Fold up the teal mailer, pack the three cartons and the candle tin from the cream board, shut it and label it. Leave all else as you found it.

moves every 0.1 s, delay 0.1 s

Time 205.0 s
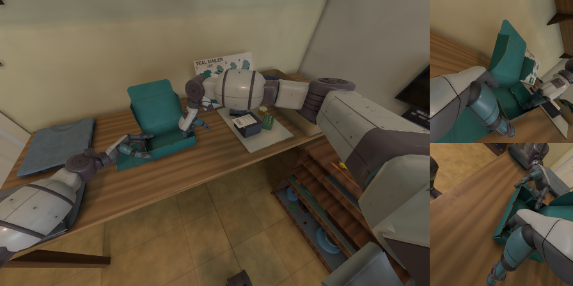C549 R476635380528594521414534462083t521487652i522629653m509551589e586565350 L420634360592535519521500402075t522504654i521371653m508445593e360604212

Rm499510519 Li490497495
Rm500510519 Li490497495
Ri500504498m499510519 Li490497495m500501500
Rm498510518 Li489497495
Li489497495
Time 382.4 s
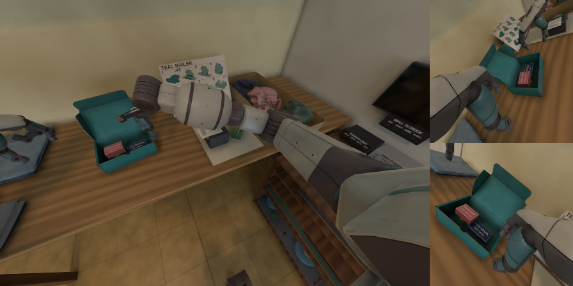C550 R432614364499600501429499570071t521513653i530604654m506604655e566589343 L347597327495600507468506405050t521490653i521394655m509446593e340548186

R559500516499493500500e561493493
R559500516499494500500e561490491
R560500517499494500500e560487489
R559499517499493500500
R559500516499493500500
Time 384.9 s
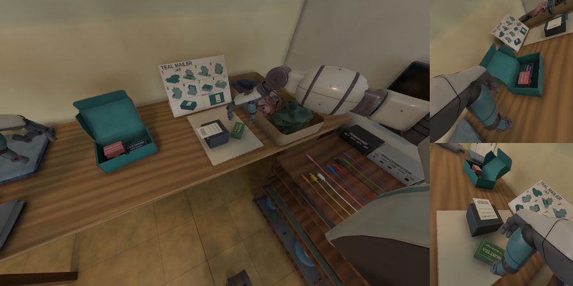C550 R533620391500600500407500536080t521508653i530608654m506608655e644562312 L347597327495600507468506405050t521490653i521394655m509446593e340548186

R504540499
R501540500
R500534500
R500523500
R500511500
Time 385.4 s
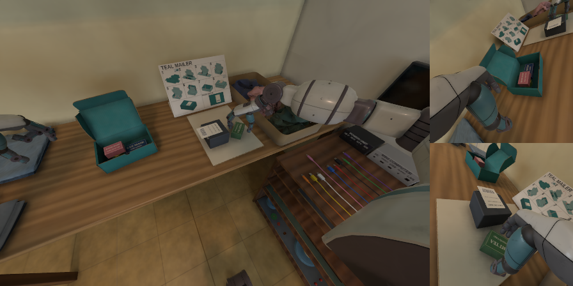C550 R534637391500600500407500536080t521508653i530608654m506608655e643567311 L347597327495600507468506405050t521490653i521394655m509446593e340548186

hold
hold
Rt500504500i500497500m500498500
Rt500507500i500494500m500495500
hold
Rt500505500i500494500m500495500
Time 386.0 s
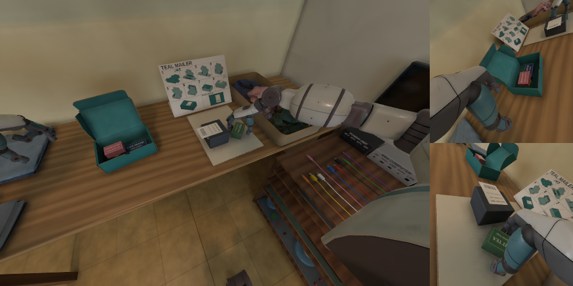C550 R534639391500600500407500536075t521511653i530606654m506607655e643568311 L347597327495600507468506405050t521490653i521394655m509446593e340548186

Rt500504500i500495500m500495500
Ri500495500m500495500
Rt500503500i500495500m500495500
Rt500504500i500495500m500495500
Ri500495500m500495500
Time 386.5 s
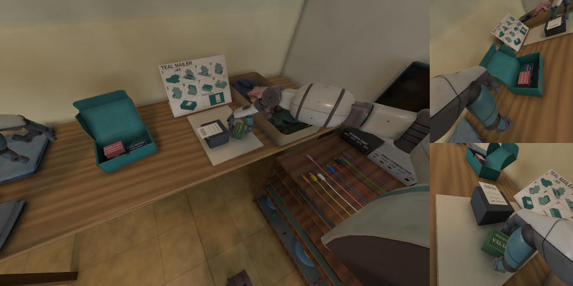C550 R534639391500600500407500536061t522517653i530598654m506599655e643568311 L347597327495600507468506405050t521490653i521394655m509446593e340548186

Rt500504500i500495500m500495500
Rt500504500i500495500m500495500
Rt500499500i500501500m500499500
Rt500506499i500497499m500499499
Rt501513498i500493499m500497499
Rt501518497i500489498m500494498
hold
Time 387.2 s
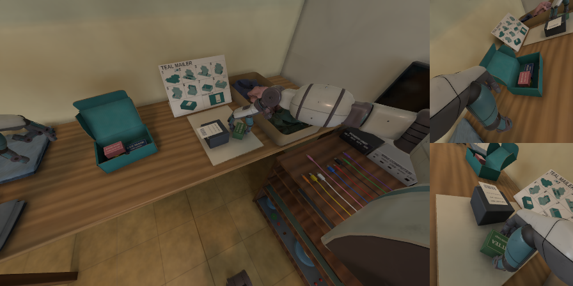C550 R534639391500600500407500536051t522522653i530592654m506593654e643568311 L347597327495600507468506405050t521490653i521394655m509446593e340548186

Rt501517497i500488498m500493498
Rm500493499
hold
hold
R496477499
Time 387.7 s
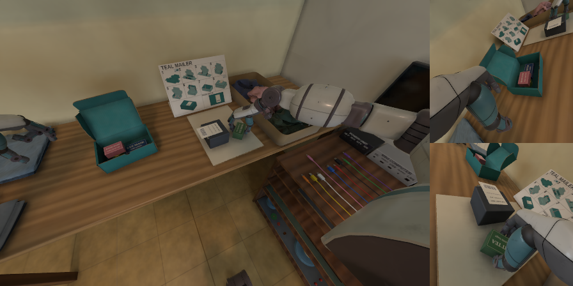C550 R534639391500600500407500536049t522522653i530591654m506592654e643568311 L347597327495600507468506405050t521490653i521394655m509446593e340548186

R492454498
R488439497
R486444496e497485508
R475458493499503500500e491493512
R462474491499506500500
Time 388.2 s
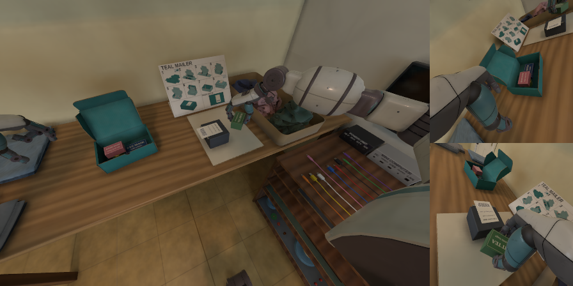C550 R527616390500600500407500537049t522522653i530591654m506592654e642562314 L347597327495600507468506405050t521490653i521394655m509446593e340548186

R450491487499508500500
R444496486500508500500
R441500484500509500500
R441499484501509500500
R441500484501509500500
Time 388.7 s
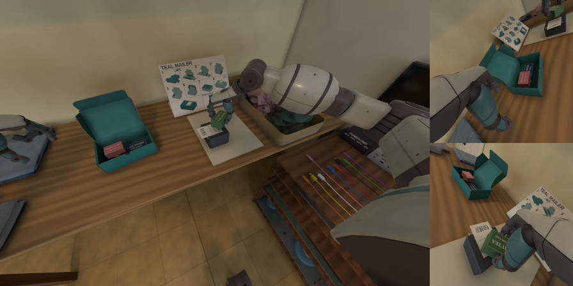C550 R503613383500600499413500550049t522522653i530591654m506592654e631570323 L347597327495600507468505405050t521490653i521394655m509446593e340548186

R441500484501509500500e455519524
R441500484500509500500
R442500484500510500500
R442501484500510500500
R441500484501509500500
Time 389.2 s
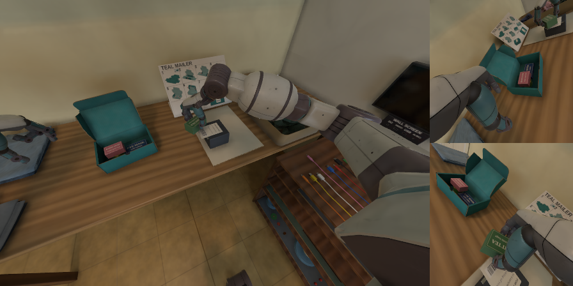C550 R474613375500600499423500563049t522522653i530591654m506592654e608581335 L347598327495600507468505405050t521490653i521394655m509446593e340548186

R441500484501509500500e440513517
R441500484501509500500e439510515
R442500484501509499500
R442500484501509499500
R442500485501509500500
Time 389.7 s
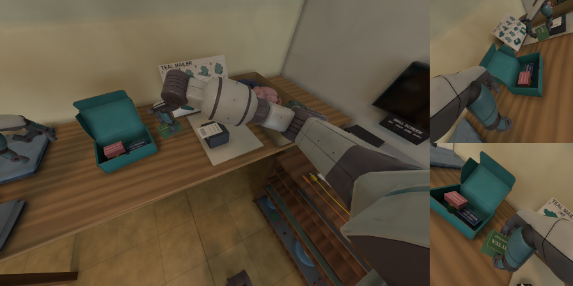C550 R442613367500600500435500576049t522522653i530591654m506592654e571588343 L347597327495600507468505405050t521490653i521394655m509446593e340548186

R441501487500508500500e436504502
R441504492500507500500e438500500
R442505497501505500500e440498498
R443509503501503500500e444499495
R446511507501502500500e449499493
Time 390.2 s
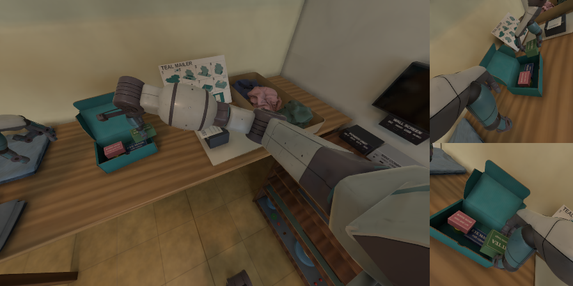C550 R415614363500600499444501583049t522522653i530591654m506592654e545589343 L347597327495600507468505405050t521490653i521394655m509446593e340548186

R461519507e465503492
R479528505e484509492
R494534504e500514493
R501535502e506516493
R502531501e506515494
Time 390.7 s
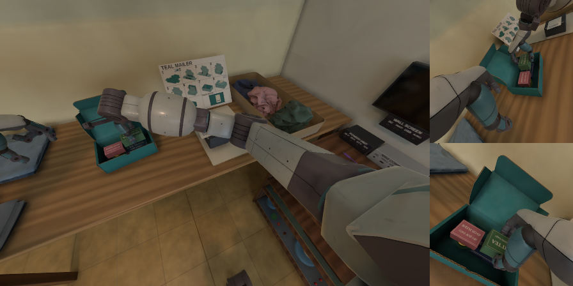C550 R401628366501600500445501584049t522522653i530591654m506592654e530593339 L347597327495600507468505405050t521490653i521394655m509446593e340548186

R499523500t500517497e503511495
R497516498e500507496
R497512498
R499507499
hold
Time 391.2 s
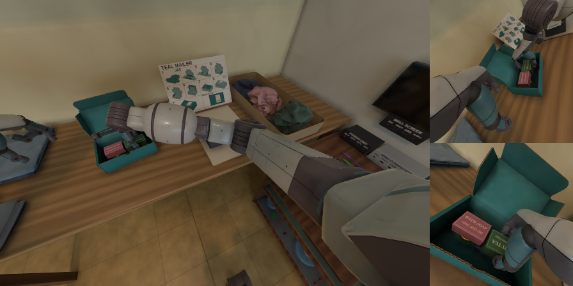C550 R400635365500600500445500583049t521522653i530591654m506592654e530596337 L347597327495600507468506405050t521490653i521394655m509446593e340548186

hold
R500503500500500500500
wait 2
Rt500509499i500495499m500497499
Rt501500500i500499500m500499500
Rt500499500i500501500m500501500
hold
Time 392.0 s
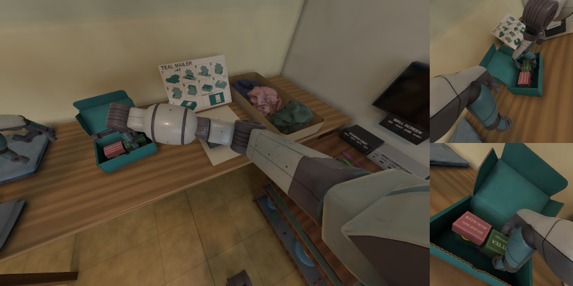C550 R400635365500600501445499583051t521520653i530592654m506593654e530596337 L347597327495600507468506405050t521490653i521394655m509446593e340548186

Rt500500499i500501500m500501500
Rt500499500i500501500m500501500
Rt500496500i500505500m500506500
Rt500494501i500508500m500508500
Rt500496500i500506500m500505500
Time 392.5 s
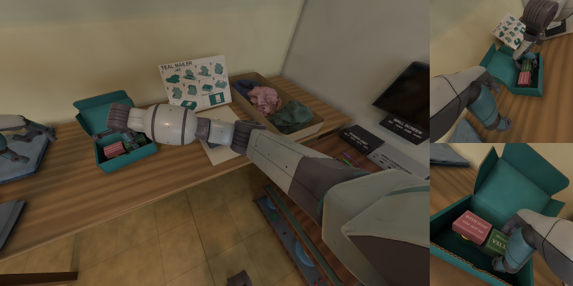C550 R400636365500600500445500583058t521517653i530596654m506597655e530597337 L347597327495600507468506405050t521490653i521394655m509446593e340548186

Rt500499500
R500499500t500501500
hold
hold
R500499500
R500490500 L499500501
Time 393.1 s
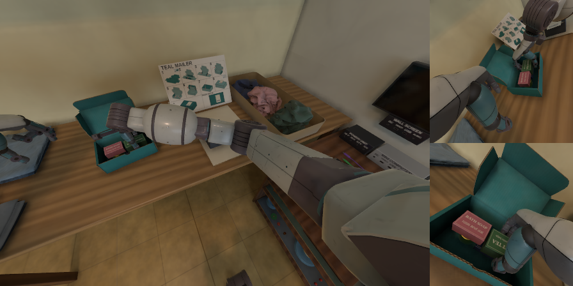C550 R400636365500600500445500583064t521516653i530600654m506601655e530596337 L347597327495600507468506405050t521490653i521394655m509446593e340548186

R500473500 L498498503500499500500
R501461497 L497497504500498500500
R503460491e499484508 L497497504500498500500
R508471478501500500500t500499500i500501500m500501500e505491506 L497497504500498500500
R514483463502500501500e511501502 L496497505500498500500
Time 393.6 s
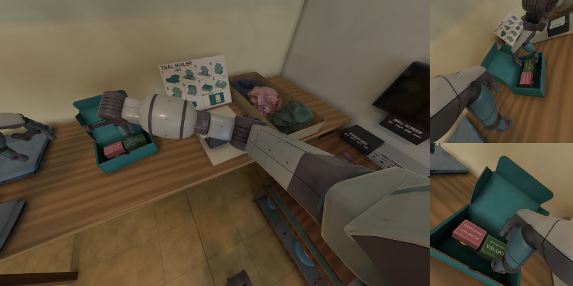C550 R401621363500600501445499583064t521516653i530600654m506601655e530591340 L345596328496600507470505405050t521490653i521394655m509446593e340548188

R517494451502500502500e513511497 L496497505501497500500
R517499447503500502500e512514495 L497497505
R513504446505500503500e507516493 L497498504500498500500
R508512445507500504500e503520490 L496498504500498500500
R501519450508500504500e498521487 L496498505500497500500
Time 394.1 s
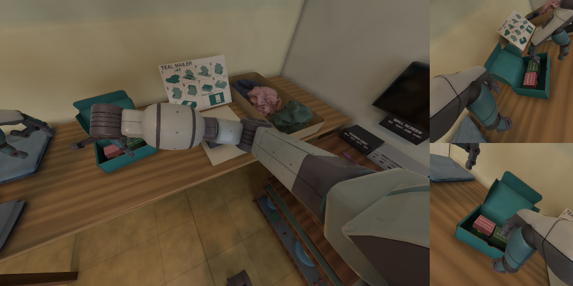C550 R408619339494600508445490583066t521515653i530601654m506601655e536598337 L344595331495600507474506404050t521490653i521394655m509446593e340548190

R495524459508500504500e494520486 L496497505
R488528472507500504500e492518486 L496497505500498500500
R484532484505500503500e491517487 L496498504500498500500
R485530493503500502500e492513489 L496497505500498500500
R490526498e497510492 L496497505500498500500
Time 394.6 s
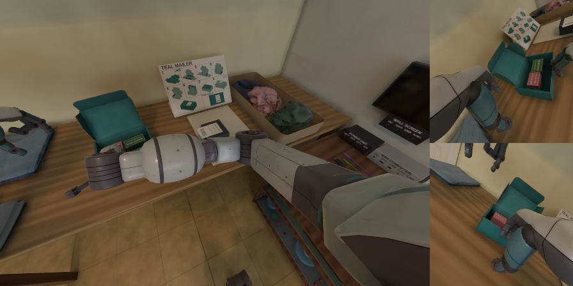C550 R405630325488597519447477581066t521515653i530601654m506601655e533606332 L342594333496600507477506403050t521490653i521394655m509446593e340547191

R496518501 L497497504500498500500
hold
hold
hold
hold
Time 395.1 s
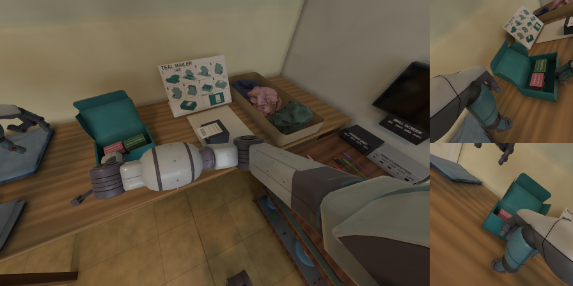C550 R402638324487597520447476581066t521515653i530601654m506601655e532609329 L341593334495600507480506402050t521490653i521394655m509446593e340547192

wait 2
Lt500502500i501496500m499500505
Lt500509501i503488501m499496524
Lt500517500i506481500m497471550
Lt500517499i507482499m497434554
Lt500514498i506489498m499437535
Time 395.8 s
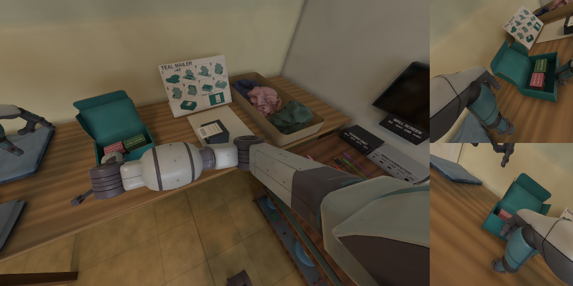C550 R402638324487597520447476581066t521515653i530601654m506601655e532609329 L341593334495600507480506402089t521506654i527375655m505419644e340547192

Lt500508498m500457510
Lm501479500
hold
Lm500494500
L499500506501499500500t500493502i500503501m500505500
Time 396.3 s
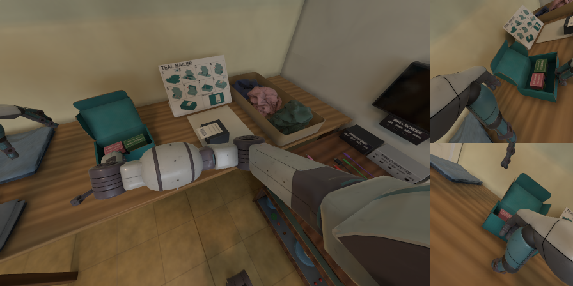C550 R402638324487597520447476581066t521515653i530601654m506601655e532609329 L341593334495600507480506402119t521514652i530370654m506371655e340547192

Rm500501500 L495500519501498499500t500489502i500506501m500510500
L491500532501497498500t500487501i500509501m500512500
L489500538501497498500t500488500i500510500m500511500
R500501501 L489501539501497499500t500491500i500510500m500511500e504502536
Rm500499500 L489500538501496499500t500491500i500510500m500511500e505500536
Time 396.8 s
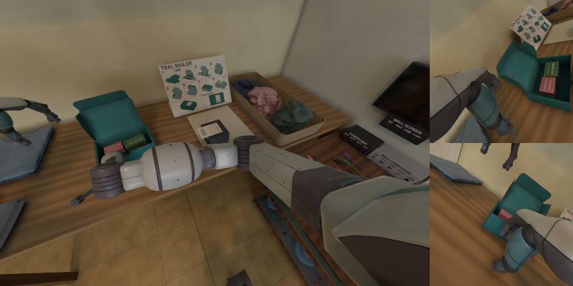C550 R402638324487597520447476581066t521515653i530601654m506601654e532609329 L337593346498600508483508402094t521498653i530382655m506385654e341549202

L489499537501496499500t500495500i500510500m500505500e506500537
L489499537502496499500t500496500i500503500m500504500e507501536
Rm500501500 L491501537502497499500i500503500
Rm500501500 L495502535502497499500t500496500m500503500
L501504531501497499500t500501500i500499500m500501500
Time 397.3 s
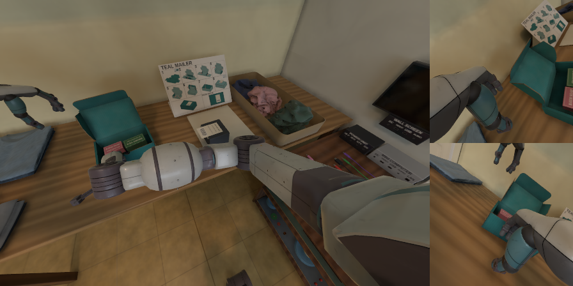C550 R402637324487597520447476581066t521515653i530601654m506601654e532609329 L332592367501599510490510401077t521491654i530393655m506394655e345550224

L509506525t500501500i500499500
L517508521t500501500i500501500m500499500
L523510518
L525509514502501500500t500499500
L525504505505503500500e499505494
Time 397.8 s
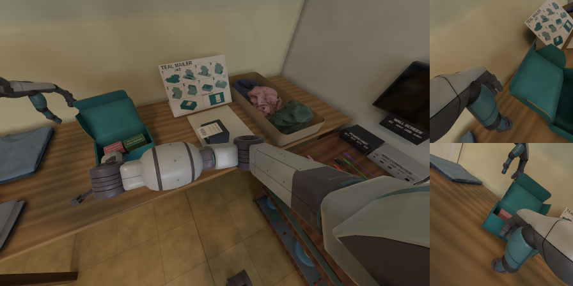C550 R402637324487597520447476581066t521515653i530601654m506601654e532609329 L339596377501599510491510401077t521491654i530393655m506394655e348551233

L522496494509506499500e493504479
L522489483513509498500
L522489476516511497500
L520489473518511496500
L520492471517511495500
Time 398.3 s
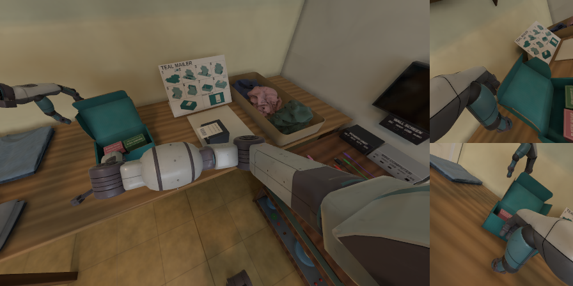C550 R402637324487597520447476581066t521515653i530601654m506601654e532609329 L351592372505595529479530407076t521490654i530393655m506394655e345555222

L520496470516512494500
R505494501t500497500i500503500m500502500 L521499470514513493500
R517478502499500499500t500494500i500506500m500506500 L520503471513515493500
R529465507497500499500t500493500i500507500m500506500e521485514 L521504473511516494500e504526478
R534463517495500500500e531482517 L521507476509518494500i500501500e506526486
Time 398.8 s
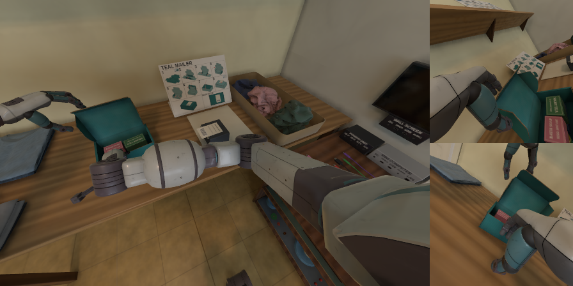C550 R406632325487597519447477581074t521511653i530605654m506605654e534608331 L362591358522584549465554424076t521490654i530393655m506394655e344566202

R534469528494499502500m500502500e539483516 L519506481507516495500i500501499e506522494
R533475538493499503500e545486514 L512506490504510496500
R533478544493499504500e548486511
R532479546493500505500e549486509 L500501500500502499500
R532479546493500505500e547485507 L500500500500501500500
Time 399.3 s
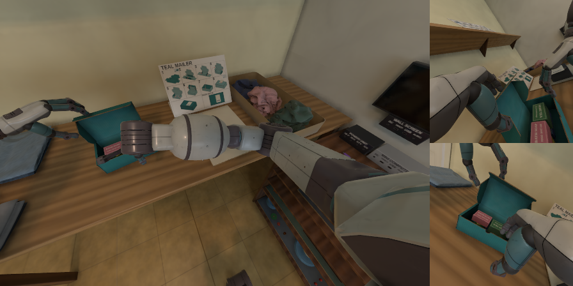C550 R423618340483598509446483583080t521507653i530608654m506608654e554600338 L369593352535578552456562435076t521490654i530394654m506394655e346575198

R531480546492500505500e545485505
R527480546493499505500e539484504 L500500499
R518481546493499505500 Li501501501
R506484546494500504500
R491487546494500504500
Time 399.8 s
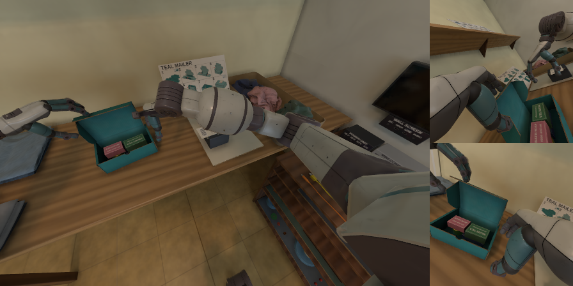C550 R434609363475597497447489584080t521507653i530608654m506608654e573593341 L368592352535578551455562436076t521490654i530394654m506394655e345575198

R478490545495500503500e480490508
R470491545496500503500e470489509
R466490545496500503500e464488508
R465492545496500503500e460489507 Li499500500
R470492539497500503500e465490505
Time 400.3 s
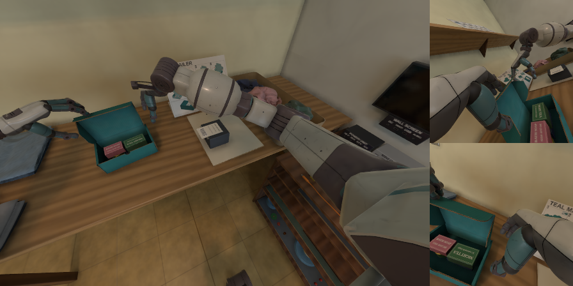C550 R422603385470595487446495584080t521507653i530608654m506608654e563587344 L369593352535578551455562436076t521490654i531394655m506394655e346575198

R482497522
hold
hold
hold
R494504490 L509506495501508499500i500501500
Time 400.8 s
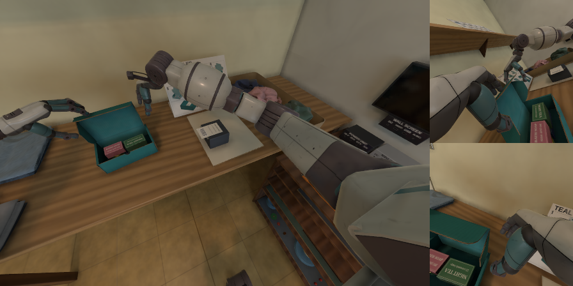C550 R416602393469594486446495584080t521507653i530608654m506608654e554585346 L368593352535578551455562436076t521490654i529394655m506394655e345575198

R488509481 L518512489502516498500
R487514475 L521518485501521498500
R491515477 L517519484500521500500
R500519479 L515520484500521500500i501501500e505509519
R506522483 L513522484499521500500
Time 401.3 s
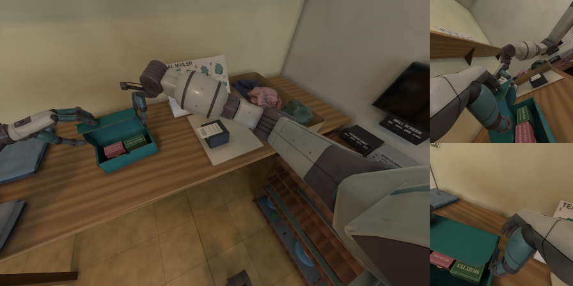C550 R412608383468594486446495584080t521507653i530608654m506608654e553590344 L377600344551576540439564454076t521490654i530394655m506393654e349582204

R510527486e514513494 L511523485499522499500i500499500
R507526489 L509522487499520499500i500499500m499502500
R504518493 L505516492499514499500
Lt500500499
R501499500 Lt500498500i500501500m500501500
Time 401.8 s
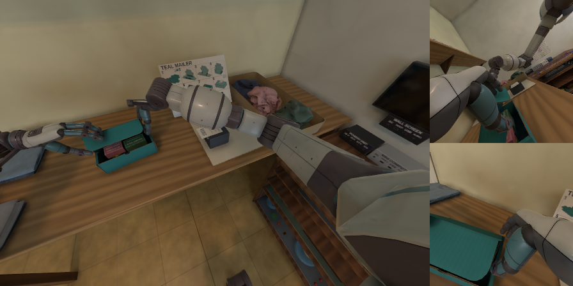C550 R415618378468594486446495584080t521507653i530608654m506608654e557595341 L381608338560575526430566472077t521490654i530394655m506392654e351586212

Lt500495500i500504500m500502500
L501501500
R503494502500500499500 Lt500497500i500502500
R511483504501500498500 Lt500501500i500499500m500501500
R512467500503500496500t500505500i500495500m500497500 Li500498500
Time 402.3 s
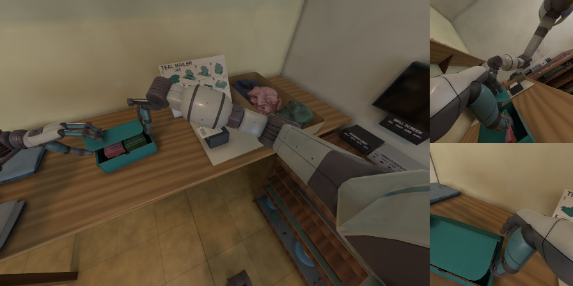C550 R416616378469594486446495584080t521507653i530608654m506608654e558595341 L381608338560576525430565472071t521487653i530397655m506393654e352586213

R505454489504500493500t500506500i500494500m500495500e493472513 Lt500502500
R494448479505500491500t500506500i500494500m500495500e480467515 Lt500502500
R488450474506500491500t500505500i500494500m500495500e472466514 Lt500502500i500499500
R479463471506500490500t500504500m500495500 L499501500
R469478469506500490500t500504500 Li500499500m500501500
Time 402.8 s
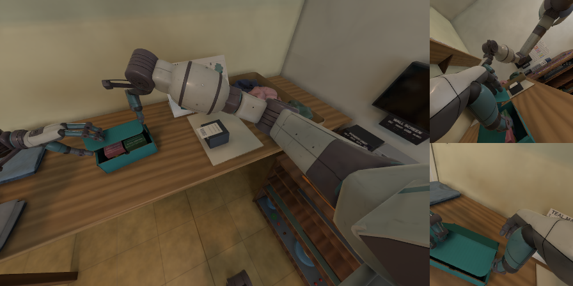C550 R417594371480598494446494584066t521514653i530600654m506602654e553582347 L381608338560576525430565472075t521489653i530395655m506392655e352586213

R458493466505499490500t501507500i500496500 Lt500501500
R452502465505499490500t501500500i500499500m500499500e439484495
R456507467505500492500t500502500i500498500m500498500e447487493
R470513472504500494500t500498500i500501500m500499500 Lt500499500i500501500
R487520479503500497500 Lt500497500i500502500m500503500
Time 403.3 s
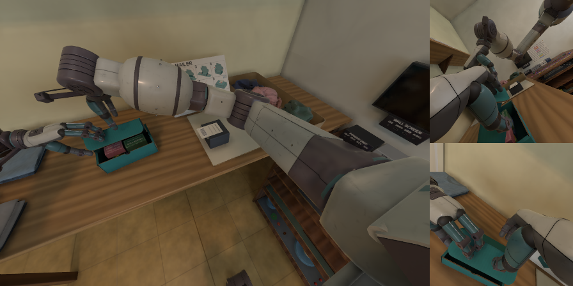C550 R397594354496600503445495584059t522518653i530597654m506598655e524573346 L381608338560576525430565472077t521490653i530395655m506391655e352586214

R501525485 Lt500495500i500503500
R506522490 L492494499t500497500i499500500m500502500
R504512496 L476484497499499501500t500507501i500491501m500494500
L467481500498495503500t500518500i500486500m500486500
L473490506495491506500t500520500i500483500m500484500e493483495
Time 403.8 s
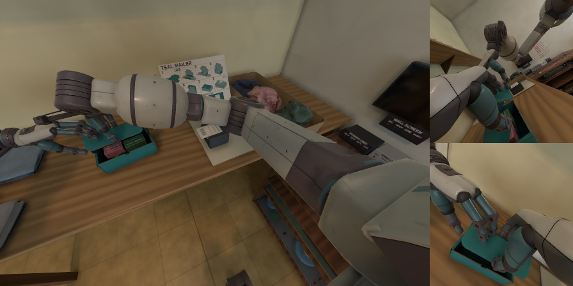C550 R397601349497600505445494583060t522517653i530598654m506598654e524578344 L375604337559576525430564470081t521491654i530391656m506389655e351584213

L483501512493487508500i500488499e493485494
Ri500500501 L488505517493485509500e494487494
L489507518493484509500e494487495
L489507518492484510500
L488508518492484510500
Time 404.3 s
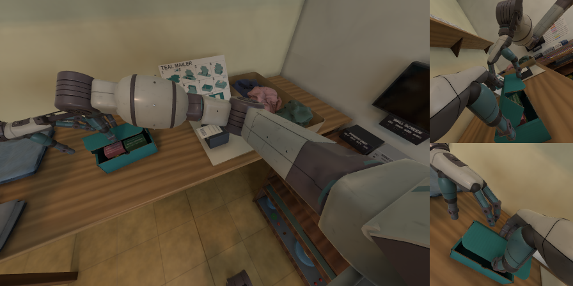C550 R397601349497600505445494583061t522517653i530599655m506598655e524578344 L366605345543587527431550447112t521508653i530376655m506376655e348577212

L489508518492484510500
L490509518492484510500
Ri501499499 L490508519493484510500
L492512517493484510500
L497518515493485510500
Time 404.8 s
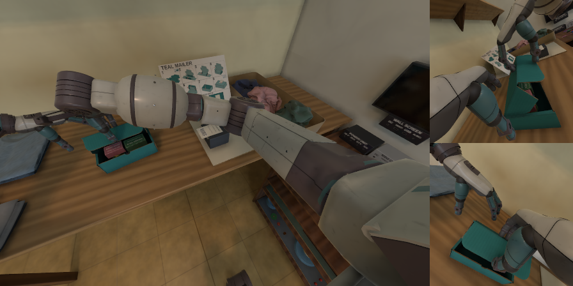C550 R397601349497600505445494583061t522517653i530598655m506598655e524578344 L360610353521595522442530424112t521508653i530376655m506376655e346571213

L503525512493485510500
L509533510493484510500e499492505
R501508499i499499500 L512537508493485510500
R502521497502500501500 L514538506493486510500
R502531498505500503500e511517497 L514533504495489507500
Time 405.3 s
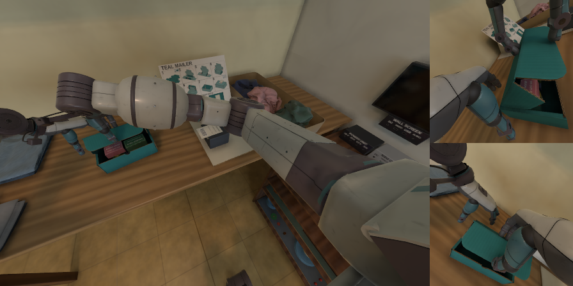C550 R397605349496600506445493583060t522517653i530598654m506598655e525580343 L362627359499600510463509407112t521508653i530376655m506376655e346567218

R499532502509500506500e514518497 L512524500498494504500
R495526507510500506500t500501500e511515497 L507514498
R492521512507500504500e505511496 L504507497
R492518512505500503500t500503500i500500501e503509497
R497517507506500504500i500501501e507510497
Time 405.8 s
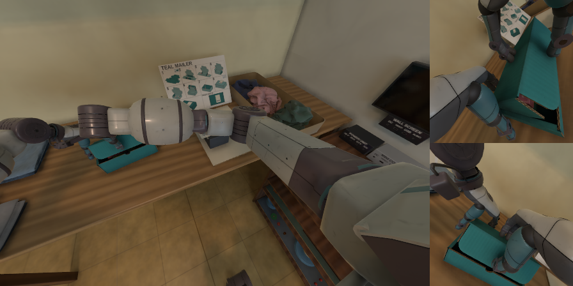C549 R394616353489598518446479582062t521516653i530598654m506598654e528586342 L364633359496600509469507405113t521508653i528373654m506376655e347569218

R502516499507500505500t501504500 Li503504502
R505513494506500505500
R506512492501500501500i500500499 Li504505502
R505510493492500495500t500504500 Li504506502
R503508495485500490500t500505500i500497499 Li503506502
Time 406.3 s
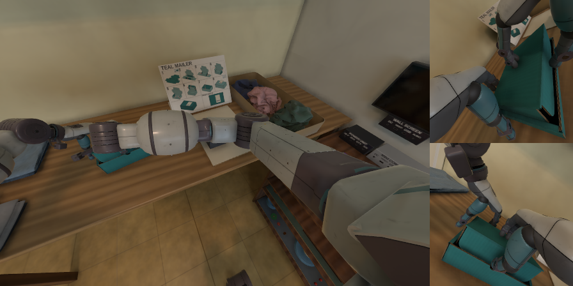C550 R396622351486597521447475581064t521516653i530599654m506602655e531591341 L364633359496600509469507405113t521508653i530374654m506376655e346569218

R502507496483500489500t500507500i500496500e487491501 Li502506501
R501508498482500489500i500496500m500495499e485491501
R500509500482500489500t500507499i500496500e483492499
R500508500486500491500m500495500
R499504500492500495500t500495500i500503500m500500501
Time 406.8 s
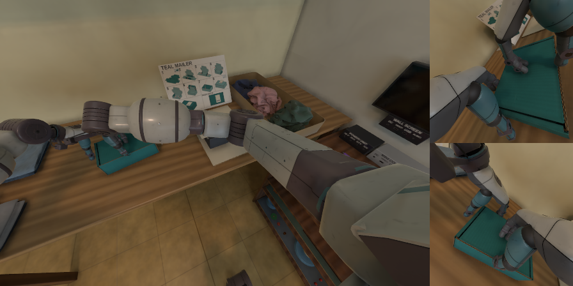C550 R397625349503600495445505583053t522523653i529595654m506598654e526588341 L365633358496600508469506405111t521508653i531378655m506376655e347569218

Li501501500
Ri501504501m500502500 Li501500500
Li501500500
Li500499500
R499501501500500500500 L499501501500500500500
Ri501504501
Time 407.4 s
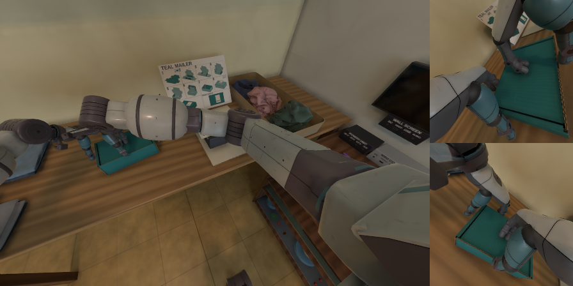C550 R397625349505600492445509583060t521518653i529597654m506599654e523587340 L365634358496600508469506405111t521508654i531377655m506376655e347569218

hold
L500500500
Ri501504500 Li499500500
R500503500
R500506500499500499500 L500501499500501500500i499499500
R500508500499500498500
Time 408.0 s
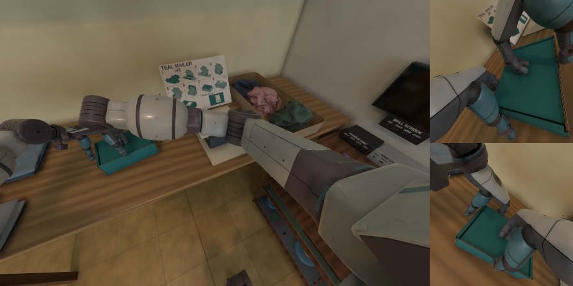C550 R397625348504600492445509583061t521517653i530598655m506599654e524587340 L365634358495600508469506405112t521508653i530376655m506376655e347569218

L500501500499501500500
hold
Li501502501
hold
R500507500 L499501500
R502495502 L499490501i502503500
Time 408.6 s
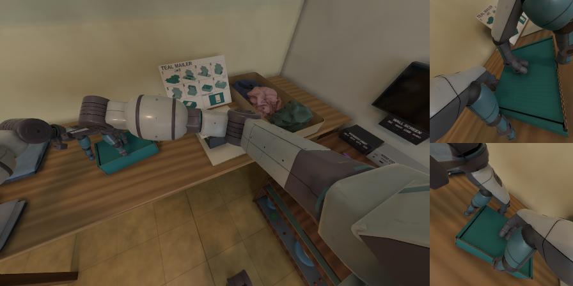C549 R397625349505600492445509583061t521517653i530598655m506599654e523587340 L365634358496600507468505405113t521508653i529374655m506376655e347569219

R506479505 L498476502
R515468513501500500500i500501500 L496464501500501500500
R524466519504500503500i499498500e526484513 L496462496500502500500i500501500m500501500
R533474525506500504500i499497500e537488514 L495461489499505500500t500497500i499504500m500504500
R536476529507500504500e542490512 L494462483498507500500t500494500i499507500m500508500
